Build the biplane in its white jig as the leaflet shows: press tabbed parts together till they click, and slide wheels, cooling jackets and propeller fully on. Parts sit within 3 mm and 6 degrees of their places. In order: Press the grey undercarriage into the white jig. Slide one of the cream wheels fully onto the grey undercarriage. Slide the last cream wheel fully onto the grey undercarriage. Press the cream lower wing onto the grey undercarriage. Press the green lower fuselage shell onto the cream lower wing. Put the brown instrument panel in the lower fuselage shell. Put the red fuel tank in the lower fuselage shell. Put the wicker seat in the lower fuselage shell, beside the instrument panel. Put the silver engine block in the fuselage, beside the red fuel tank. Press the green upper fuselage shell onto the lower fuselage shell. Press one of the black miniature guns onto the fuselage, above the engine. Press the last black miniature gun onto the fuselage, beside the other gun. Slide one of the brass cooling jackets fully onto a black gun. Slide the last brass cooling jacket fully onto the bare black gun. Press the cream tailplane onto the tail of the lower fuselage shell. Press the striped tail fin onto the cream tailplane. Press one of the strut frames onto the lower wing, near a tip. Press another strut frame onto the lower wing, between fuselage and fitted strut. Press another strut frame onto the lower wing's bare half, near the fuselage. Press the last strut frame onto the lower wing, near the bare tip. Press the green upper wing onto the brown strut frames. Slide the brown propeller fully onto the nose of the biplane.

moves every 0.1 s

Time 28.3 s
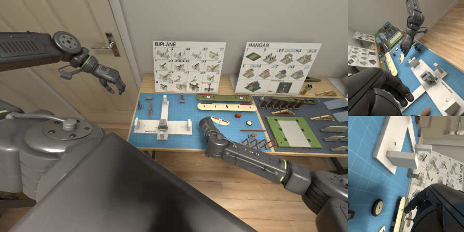C556 R542641332556563555431498572030t513510605i513569605m505537562r491534555l482533550e593590251 L437595344500600499400500504020t513477605i520445605m506444606r492466555l482467550e385528284 E532556

R490508512503498497500
R496504505501499498500
hold
hold
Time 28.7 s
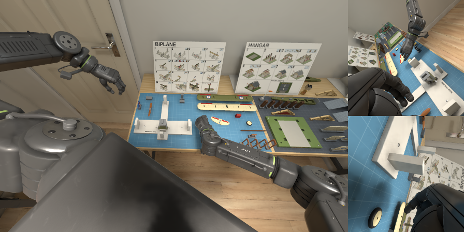C556 R540643335557560557430499571030t513510605i513569605m505537562r491534555l482533550e590591253 L437595344500600499400500504020t513477605i520445605m506444606r492466555l482467550e385528284 E532556

hold
hold
hold
R501499499 L501499498
R502499499
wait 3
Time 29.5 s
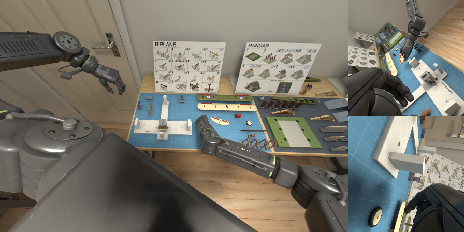C556 R540643335557560557430499571030t513510605i513569605m505537562r491534555l482533550e590591253 L437595344500600499400500504020t513477605i520445605m506444606r492466555l482467550e385528284 E532556

R500502499
R500504499501501500500
R500506499
R501506499
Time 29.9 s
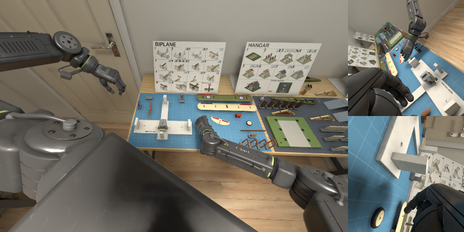C556 R540645335557559556430499572030t513510605i513569605m505537562r491534555l482533550e589592253 L437595344500600499400500504020t513477605i520445605m506444606r492466555l482467550e385528284 E532556

R501508499
R501511499
R500515499
R500518499500501500500
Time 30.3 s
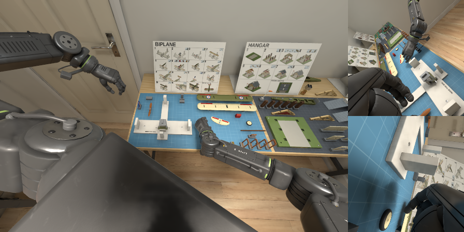C556 R540649335557559556431499572030t513510605i513569605m505537562r491534555l482533550e588593253 L437595344500600499400500504020t513477605i520445605m506444606r492466555l482467550e385528284 E532556

R500518499
R501516498
R501510498
hold
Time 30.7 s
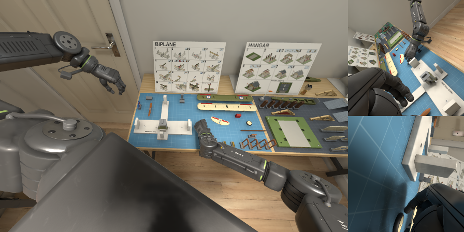C556 R541654335558559556431499573030t513510605i513569605m505537562r491534555l482533550e586596252 L437595344500600499400500504020t513477605i520445605m506444606r492466555l482467550e385528284 E532556

hold
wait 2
Rt500505500i500495500
hold
Ri500495500
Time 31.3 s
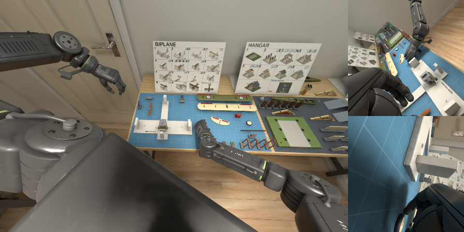C556 R541654335558559556431499573025t512513605i513565605m505537562r491534555l482533550e586596252 L437595344500600499400500504020t513477605i520445605m506444606r492466555l482467550e385528284 E532556

Rt500504500i500495500
Rt500504500
Rt500504500i499496500
Rt500505500i499496500
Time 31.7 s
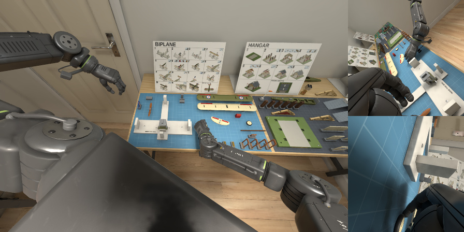C556 R541654335558559556431499573019t512517605i513561605m505537562r491534555l482533550e586596252 L437595344500600499400500504020t513477605i520445605m506444606r492466555l482467550e385528284 E532556

Rt500505500i500495500
Rt500502500i500498500
Rt501507498i501492498m500500499r500500499
Rt501513496i502486496m500500497r500500498l501500498
